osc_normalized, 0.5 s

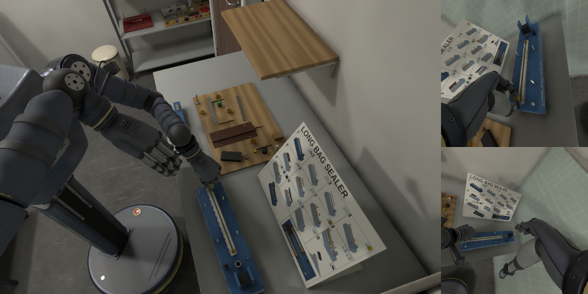R 440 29 439, 0 0 -100, 100 0 0, 96, tips 15 -12 123, 21 106 124, 4 106 125, -13 107 122, -28 104 102. L 489 151 99, 0 -1 -100, -92 38 0, 1, tips 15 -36 124, 16 -59 125, 7 -45 63, -11 -43 56, -22 -42 51. Camera 728 -245 931, -24 55 -80, 95 30 -8

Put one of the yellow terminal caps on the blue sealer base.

[0.000, 0.000, 0.000, 0.000, 0.000, 0.000, -1.00, 0.000, 0.000, 0.000, 0.000, 0.000, 0.000, 0.000, 0.000, 0.000, 0.000, 0.000, 0.000, 0.000, 0.000, 0.000, 0.003, 0.001, -0.033, 0.000, 0.000, 0.000, 1.00, 0.000, 0.015, 0.003, -0.001, -0.013, 0.004, 0.000, 0.000, 0.000, 0.000, 0.000, 0.000, 0.000, 0.000, 0.000]
